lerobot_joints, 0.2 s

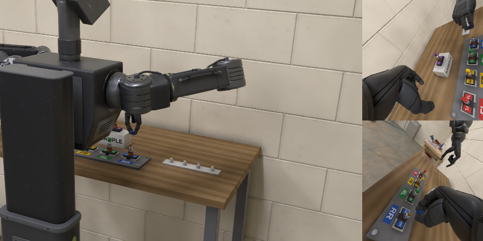R joints 102 45 -116 128 84 -34 3, 380 -43 981, 0 -1 -100, 18 98 -1, 5, tips 13 29 104, 20 45 105, 5 48 106, -8 34 49, -18 34 44. L joints 132 82 -135 129 84 -48 14, 431 262 1042, 0 0 -100, -82 57 0, 28, tips 13 -11 104, 13 -68 105, 5 -37 62, -8 -33 55, -18 -33 50. Torso joints 759. Base. Camera -1072 -769 1567, 89 33 -31, 37 -93 5
{"right_j1.pos": 102.1, "right_j2.pos": 44.8, "right_j3.pos": -116.0, "right_j4.pos": 127.6, "right_j5.pos": 84.3, "right_j6.pos": -34.5, "right_j7.pos": 2.8, "right_grip.pos": 6, "right_thumb_x.pos": 12.7, "right_thumb_y.pos": 29.1, "right_thumb_z.pos": 104.2, "right_index_x.pos": 20.2, "right_index_y.pos": 44.6, "right_index_z.pos": 105.4, "right_middle_x.pos": 5.4, "right_middle_y.pos": 48.3, "right_middle_z.pos": 105.5, "right_ring_x.pos": -8.2, "right_ring_y.pos": 34.5, "right_ring_z.pos": 48.6, "right_little_x.pos": -18.3, "right_little_y.pos": 34.4, "right_little_z.pos": 43.5, "left_j1.pos": 132.3, "left_j2.pos": 81.9, "left_j3.pos": -134.7, "left_j4.pos": 129.4, "left_j5.pos": 84.2, "left_j6.pos": -48.2, "left_j7.pos": 13.5, "left_grip.pos": 35, "left_thumb_x.pos": 13.0, "left_thumb_y.pos": -11.4, "left_thumb_z.pos": 104.3, "left_index_x.pos": 12.8, "left_index_y.pos": -67.6, "left_index_z.pos": 105.0, "left_middle_x.pos": 5.4, "left_middle_y.pos": -36.7, "left_middle_z.pos": 62.2, "left_ring_x.pos": -7.9, "left_ring_y.pos": -33.3, "left_ring_z.pos": 55.3, "left_little_x.pos": -18.0, "left_little_y.pos": -32.9, "left_little_z.pos": 49.8, "t1.pos": 758.7, "forward.pos": 0.0, "left.pos": 0.0, "turn_left.pos": 0.0}

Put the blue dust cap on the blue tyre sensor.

{"right_j1.pos": 97.9, "right_j2.pos": 42.4, "right_j3.pos": -117.2, "right_j4.pos": 125.9, "right_j5.pos": 77.2, "right_j6.pos": -32.0, "right_j7.pos": 6.7, "right_grip.pos": 0, "right_thumb_x.pos": 13.3, "right_thumb_y.pos": 36.5, "right_thumb_z.pos": 102.1, "right_index_x.pos": 19.2, "right_index_y.pos": 41.1, "right_index_z.pos": 104.2, "right_middle_x.pos": 5.0, "right_middle_y.pos": 44.1, "right_middle_z.pos": 103.9, "right_ring_x.pos": -8.3, "right_ring_y.pos": 34.6, "right_ring_z.pos": 48.5, "right_little_x.pos": -18.0, "right_little_y.pos": 34.5, "right_little_z.pos": 43.4, "left_j1.pos": 132.3, "left_j2.pos": 82.0, "left_j3.pos": -134.7, "left_j4.pos": 129.4, "left_j5.pos": 84.2, "left_j6.pos": -48.2, "left_j7.pos": 13.5, "left_grip.pos": 35, "left_thumb_x.pos": 13.1, "left_thumb_y.pos": -11.2, "left_thumb_z.pos": 104.3, "left_index_x.pos": 12.8, "left_index_y.pos": -67.7, "left_index_z.pos": 105.0, "left_middle_x.pos": 5.4, "left_middle_y.pos": -36.6, "left_middle_z.pos": 62.8, "left_ring_x.pos": -8.0, "left_ring_y.pos": -33.5, "left_ring_z.pos": 54.8, "left_little_x.pos": -17.7, "left_little_y.pos": -33.0, "left_little_z.pos": 49.2, "t1.pos": 758.8, "forward.pos": 0.0, "left.pos": 0.0, "turn_left.pos": 0.0}
